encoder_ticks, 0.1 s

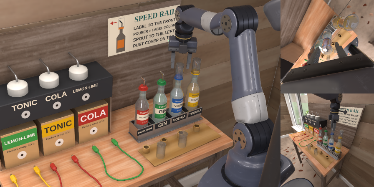R joints 28 34 68 0 77 26, 504 -239 290, 1 -1 -100, -81 -59 0, 52. Torso joints 520. Base. Camera -289 1112 1125, 50 -68 -53, -79 -61 5
2370,2436,2821,2047,2930,2340,52,520,0,0,2048

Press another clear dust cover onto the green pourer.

2369,2419,2792,2047,2976,2341,52,520,0,0,2048
